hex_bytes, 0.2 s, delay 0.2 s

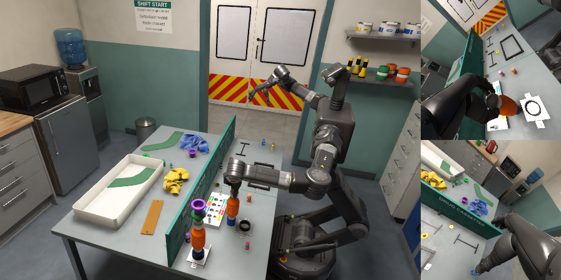R 320 618 1551, 0 100 0, -94 0 35, 96, tips 15 -12 123, 21 106 124, 4 106 125, -13 107 122, -28 104 102. L 132 805 926, 0 100 0, -4 0 -100, 33, tips 14 -22 125, 24 -70 125, 6 -71 125, -10 -43 56, -22 -42 51. Base. Camera 1009, 1 50 86, 100 -3 0

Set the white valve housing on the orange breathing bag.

8008008008008008000008008008008008008008008008008008008008008008008008008008008008009767FE8198028027E28028007E2802800800800800800800800800800
